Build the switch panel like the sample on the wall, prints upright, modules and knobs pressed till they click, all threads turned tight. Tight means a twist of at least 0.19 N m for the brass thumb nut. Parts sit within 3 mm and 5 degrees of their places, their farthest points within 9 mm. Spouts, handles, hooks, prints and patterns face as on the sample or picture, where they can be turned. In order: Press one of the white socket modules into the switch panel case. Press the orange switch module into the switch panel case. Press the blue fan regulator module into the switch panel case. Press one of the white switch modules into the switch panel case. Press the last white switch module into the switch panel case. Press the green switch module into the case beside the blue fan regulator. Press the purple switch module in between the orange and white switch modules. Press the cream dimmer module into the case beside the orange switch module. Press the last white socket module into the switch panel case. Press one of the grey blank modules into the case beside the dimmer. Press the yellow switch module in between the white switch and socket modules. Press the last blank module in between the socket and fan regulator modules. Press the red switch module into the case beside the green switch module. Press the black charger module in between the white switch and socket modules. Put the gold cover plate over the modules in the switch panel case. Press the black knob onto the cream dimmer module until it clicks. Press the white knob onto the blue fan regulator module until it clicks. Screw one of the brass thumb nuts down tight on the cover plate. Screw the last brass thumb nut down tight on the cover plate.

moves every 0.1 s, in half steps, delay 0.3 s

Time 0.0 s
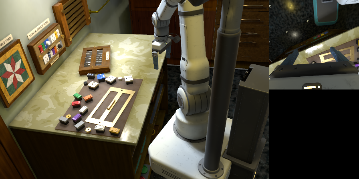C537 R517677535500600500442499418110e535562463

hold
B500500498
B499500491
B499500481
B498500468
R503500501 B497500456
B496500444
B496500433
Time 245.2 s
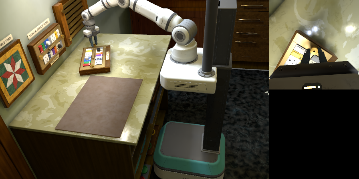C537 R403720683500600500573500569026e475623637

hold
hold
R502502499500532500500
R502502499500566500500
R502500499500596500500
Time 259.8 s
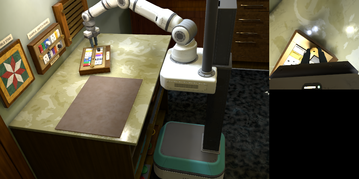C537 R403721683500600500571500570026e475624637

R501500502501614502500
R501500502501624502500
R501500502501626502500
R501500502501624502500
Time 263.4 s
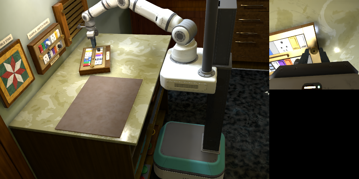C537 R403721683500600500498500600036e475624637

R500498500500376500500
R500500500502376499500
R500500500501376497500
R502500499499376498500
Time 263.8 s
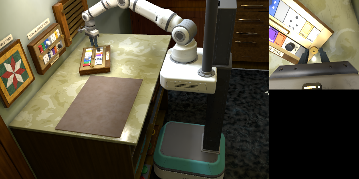C537 R403721683500600500422500563036e475624637

R500498500499376498500
R500500500500376500500
R500500500500376500500
R502500499500376500500
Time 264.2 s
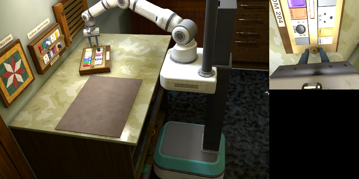C537 R403721683500600500402500479036e475624637

R500498500502378499500
R500498500501378497500
R500498500501376497500
R500500500499376498500
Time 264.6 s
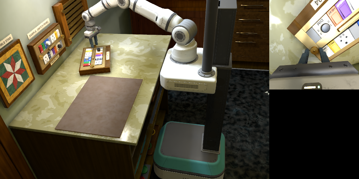C537 R403721683500600500454500411036e475624637

R502500499500376500500
R502500499500376500500
R500500500500376500500
R500500500500376500500
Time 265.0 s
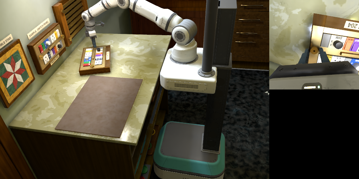C537 R403721683500600500539500408036e475624637

R500500500502376499500
R500500500502376499500
R500500500499380498500
R500502500499394498500
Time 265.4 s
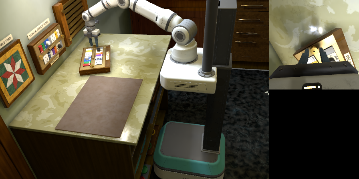C537 R403721683500600500596500472036e475624637

R501502502500414500464
R502502499500450500500
R502500499500480500500
hold
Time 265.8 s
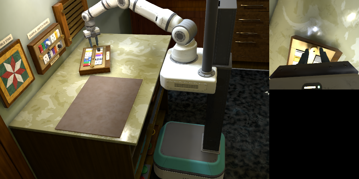C537 R403721683500600500585500553036e475624638

hold
hold
hold
hold
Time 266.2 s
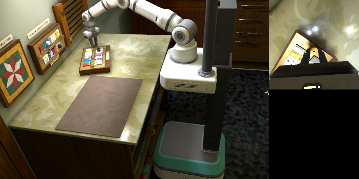C537 R403721683500600500570500571027e475624637

R501500502500532500500
R501500502500564500500
R501500502500590500500
R501500502501604502500
R501500502501610502500
R501500502501612502500
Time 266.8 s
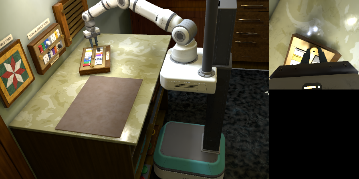C537 R403721683500600500588500548027e475624638

R501500502501612502500
R501500502501612502500
R501500502501612502500
R501500502501612502500
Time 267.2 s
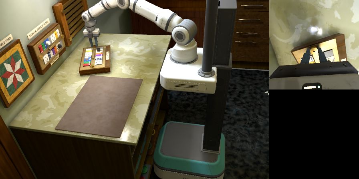C537 R403722683501600500596500472027e475625637

R501500502501610502500
R501500502501610502500
R501500502502612503500
R501500502503612501500
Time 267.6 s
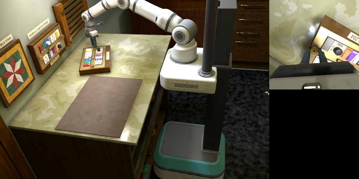C537 R403722683501600500556499417027e475625638

R501500502503612501500
R503500501503612501500
R503500501503610501500
R503500501502608499500
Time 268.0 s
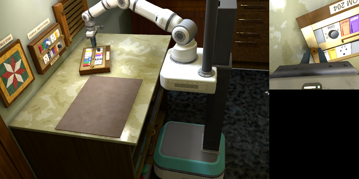C537 R403722683500600499471499404027e475625638

R502500499500594500500
R502500499500578500500
R500500500500570500500
R500500500500568500500
